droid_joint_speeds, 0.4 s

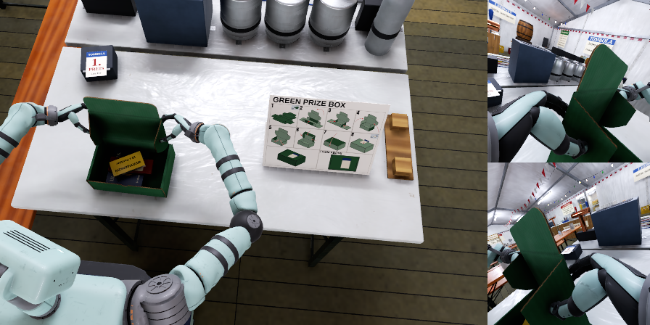R joints 56 47 -40 74 137 -55 25, 599 -107 960, -31 86 -41, 95 33 -3, 47, tips 12 8 105, 18 67 105, 3 67 106. L joints 58 43 -38 68 138 -62 24, 605 102 959, -35 -84 -41, -93 37 3, 48, tips 12 -6 104, 17 -66 105, 4 -67 105. Torso joints 225. Base. Camera 8 -403 2111, 40 2 -91, 9 -100 2

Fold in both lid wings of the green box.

[0.02, -0.04, 0.00, -0.04, 0.02, -0.05, -0.01, 0.51, 0.001, -0.011, 0.000, 0.000, -0.013, 0.000, 0.000, -0.018, 0.000, 0.03, -0.04, 0.00, -0.05, 0.03, -0.06, -0.01, 0.49, 0.000, 0.000, 0.000, 0.000, 0.012, 0.000, 0.000, 0.014, 0.000, 0.000, 0.000, 0.000, 0.000]
